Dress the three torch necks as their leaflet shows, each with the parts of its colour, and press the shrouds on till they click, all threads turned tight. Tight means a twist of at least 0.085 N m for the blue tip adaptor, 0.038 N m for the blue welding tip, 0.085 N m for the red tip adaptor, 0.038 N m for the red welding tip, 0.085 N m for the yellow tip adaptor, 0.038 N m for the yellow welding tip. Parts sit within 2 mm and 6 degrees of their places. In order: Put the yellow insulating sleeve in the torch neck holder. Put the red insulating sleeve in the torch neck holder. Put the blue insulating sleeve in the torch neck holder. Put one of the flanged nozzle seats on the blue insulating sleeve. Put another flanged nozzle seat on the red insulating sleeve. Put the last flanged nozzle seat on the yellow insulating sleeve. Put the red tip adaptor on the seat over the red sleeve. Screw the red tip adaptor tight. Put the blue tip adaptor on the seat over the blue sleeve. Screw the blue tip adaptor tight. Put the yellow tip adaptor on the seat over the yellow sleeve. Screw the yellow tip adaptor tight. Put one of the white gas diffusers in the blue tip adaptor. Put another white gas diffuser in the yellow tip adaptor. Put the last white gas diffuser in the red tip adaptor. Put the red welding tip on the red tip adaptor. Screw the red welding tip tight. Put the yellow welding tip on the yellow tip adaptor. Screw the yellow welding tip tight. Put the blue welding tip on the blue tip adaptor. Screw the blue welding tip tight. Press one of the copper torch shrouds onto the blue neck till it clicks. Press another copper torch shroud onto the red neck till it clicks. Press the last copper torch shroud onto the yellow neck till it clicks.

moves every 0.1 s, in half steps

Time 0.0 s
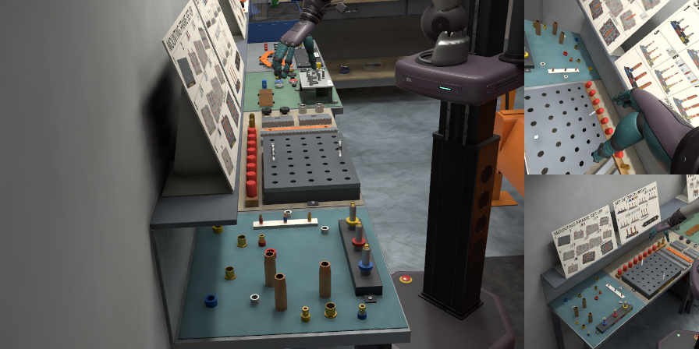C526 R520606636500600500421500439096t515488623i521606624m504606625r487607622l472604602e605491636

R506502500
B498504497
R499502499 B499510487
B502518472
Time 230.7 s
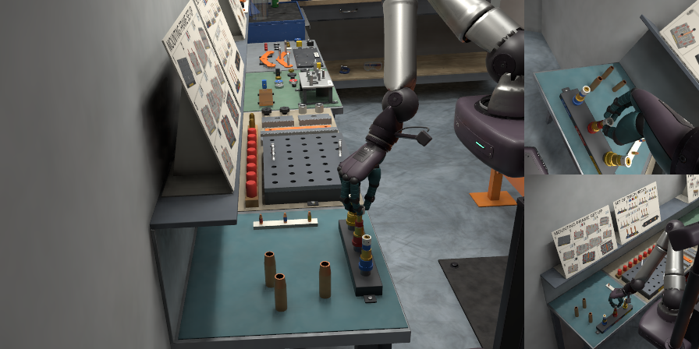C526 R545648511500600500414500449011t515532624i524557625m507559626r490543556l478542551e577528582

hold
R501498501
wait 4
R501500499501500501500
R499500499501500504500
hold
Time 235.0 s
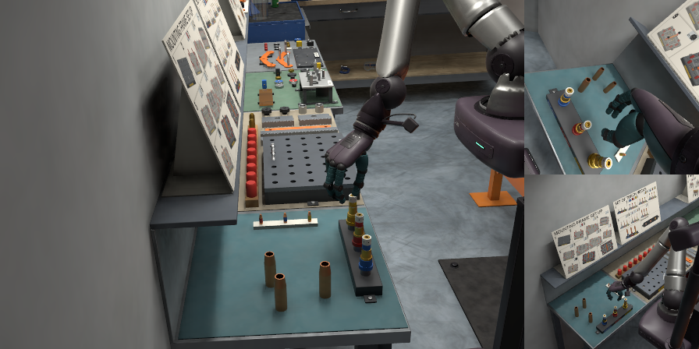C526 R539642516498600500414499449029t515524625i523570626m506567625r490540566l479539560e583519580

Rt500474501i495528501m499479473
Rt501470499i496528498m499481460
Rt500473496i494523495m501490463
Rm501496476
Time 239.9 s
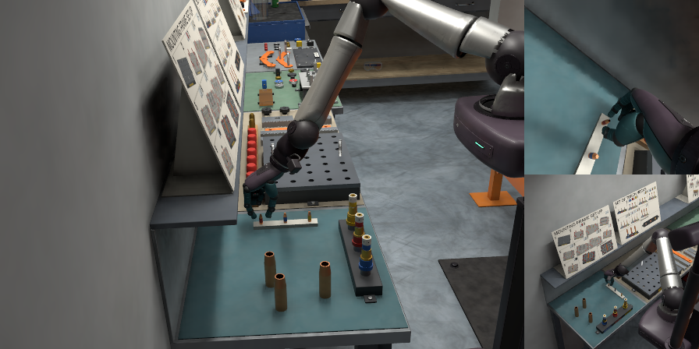C526 R489674551500600500400500499010t515529624i515565626m506543574r490540566l479539560e560549579

hold
R503512500
hold
hold
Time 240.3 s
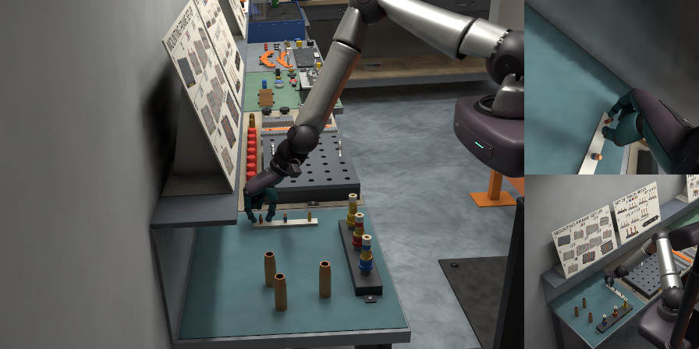C526 R489676551500600500400500499010t515529624i515565626m506543574r490540566l479539560e560552580

hold
Rt500505500i500494500
hold
Rt500505500i501494500
Rt500505500i501493500
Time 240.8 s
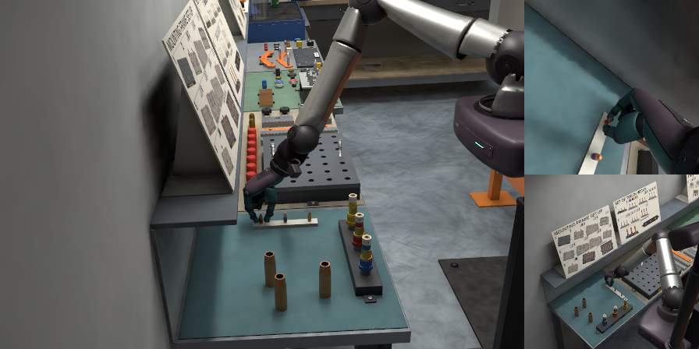C526 R489676551500600500400500499002t515534625i516559626m506543574r490540566l479539560e560552580

Rt500505500i501494500
Rt499505500i500493500
Rt500502499i500495498
Rt500506497i501491496m500500498r500500498l500500499
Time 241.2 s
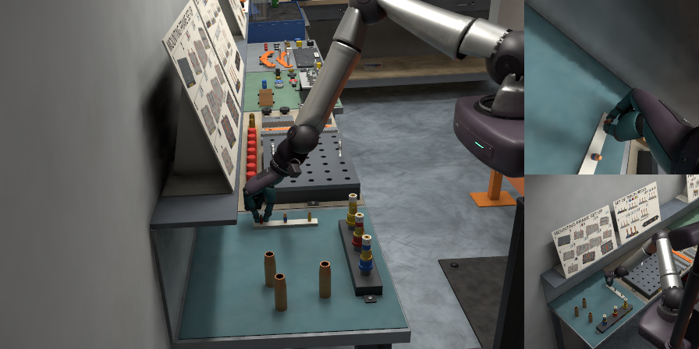C526 R489676551500600500400500499000t515535625i516555626m506543574r490540566l479539560e560552580

R504496499t501509497i502489496m500500497r500500497l501500497
R513480493t501510497i502491496m500500497
R526458484m500500497r500500497
R550444466m500500497r500500497l500500498
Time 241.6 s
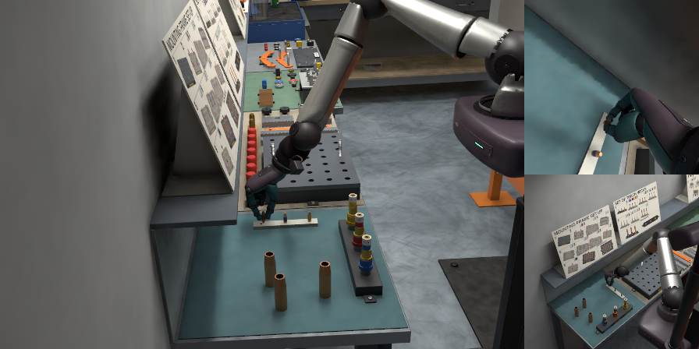C526 R491672550500600500400500499000t515536624i517555626m506543571r490540562l479539557e561549580

R575440451m500500497l500500498
R591444438m500500497r500500497l500500498
R598444434m500500497r500500497l501501498e531450504
R599446433e528454501
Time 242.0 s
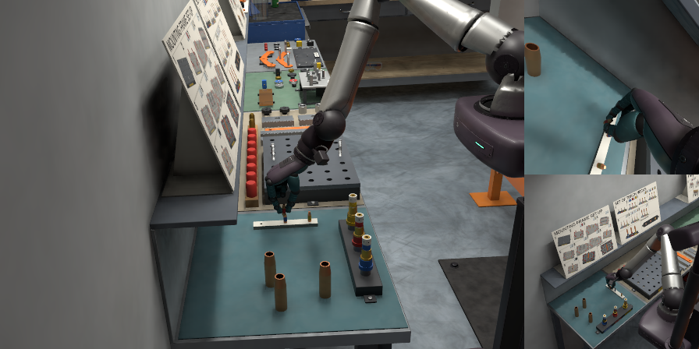C526 R505663540500600500400500499000t515536624i517555626m506544567r491540559l479540554e566540581

R601446432500500500500m500500497r500501498l500501498e526454495
R601446432e522454488
R601446432e519454479
R601446432t502509497m500501498r499501499l500501498e515454475
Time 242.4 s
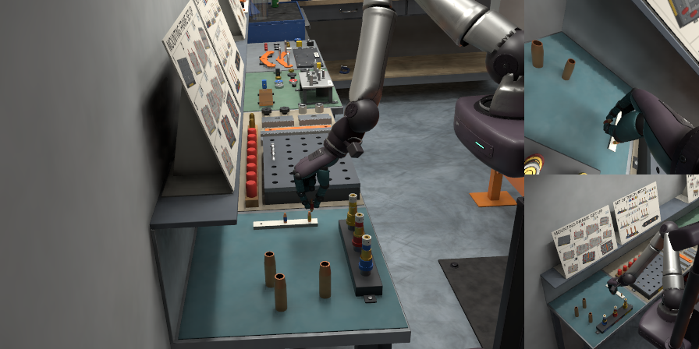C526 R520655529499600500400499499000t515536624i517555626m506544565r491541558l479541552e570532579

R599448433e511456471
R598448434e509458466
R595452437r500501499e504462463
R586462443e497474462
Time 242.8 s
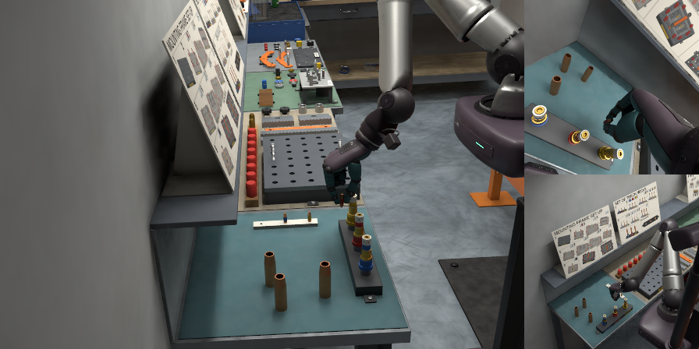C526 R537645517499600500400499499000t516536624i517555626m506545563r490542556l478542551e572525574

R573478452e485490467
R547502469e474514481
R526520484e469532494
R509522495e474532502
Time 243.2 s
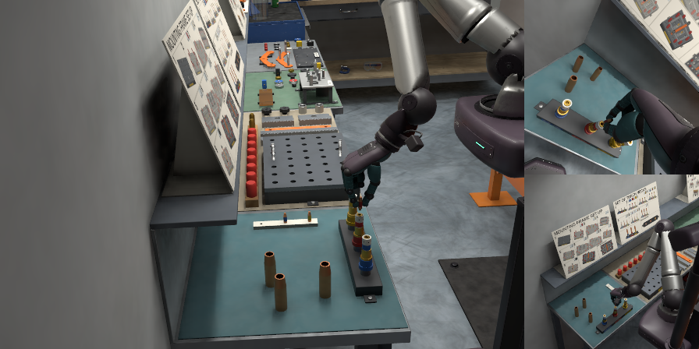C526 R545646511500600500400500499000t516536624i517555626m506545563r490542556l478542551e568525571

hold
hold
hold
hold
R500500503
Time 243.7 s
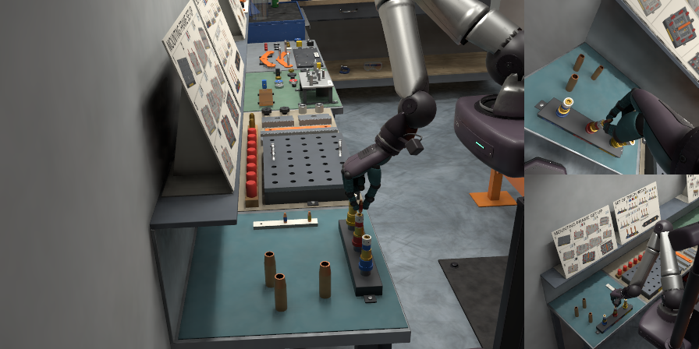C526 R545647511500600500400500499000t516536624i517555626m506545563r490542556l478542551e567528571

R500502503
R501506504
R503510503
R501510501
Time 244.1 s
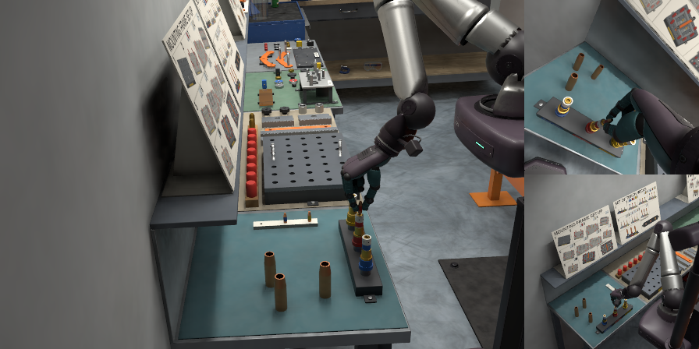C526 R545648512500600500400500499000t516536624i517555626m506545563r490542556l478542551e566529572

hold
hold
R503500500
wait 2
Rt501505498i501495498m500500501r500500501l500500501
Rt500496500i500504500m500500502r500499502
Rt499495500i501505500m500500503r500499503l500499502
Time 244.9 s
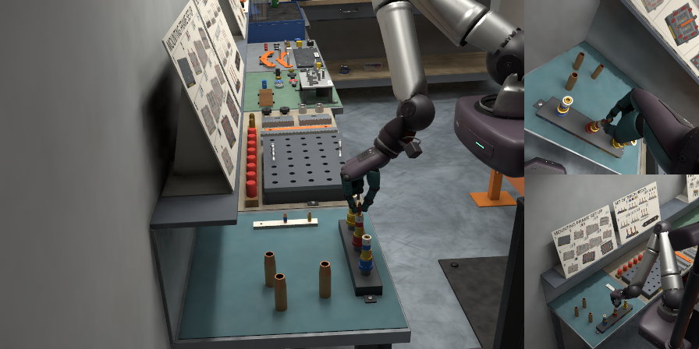C526 R545649512500600500400500499000t515536624i517556626m506545564r490542557l478542551e565530572

Rt496497500i504503500m500500503l501499502
Rt492501500i507499500r500500502l501499502
Rt490504500i508496500m500500502r500500502
Rt493506500i506495500l500500501
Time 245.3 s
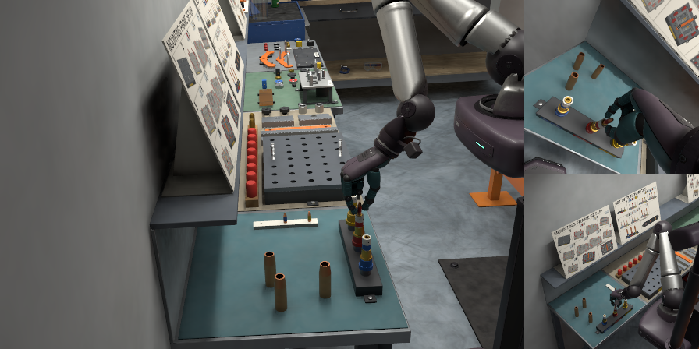C526 R545649512500600500400500499002t508534624i524558626m506545567r490541560l479540554e565530572

Rt499507500i501494499m500500502l500500501
Rt506509499i497491498r500500501
Rt509509499i495490498
Rt509505499i496493498r500500501l500500501
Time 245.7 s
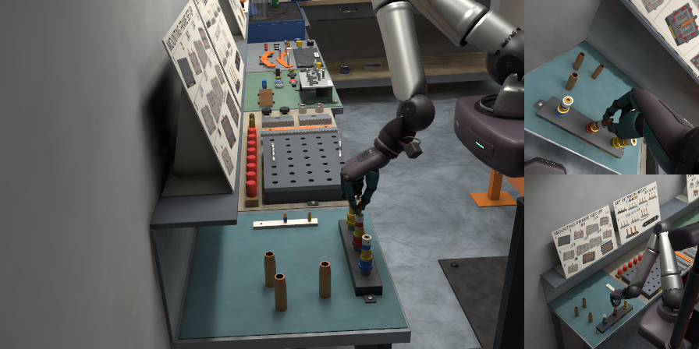C526 R545649512500600500400500499000t508541624i524553626m506545569r490541561l479540555e565530572

hold
Rm500500501
Rt508506498i497494497
Rt509507498i497494497
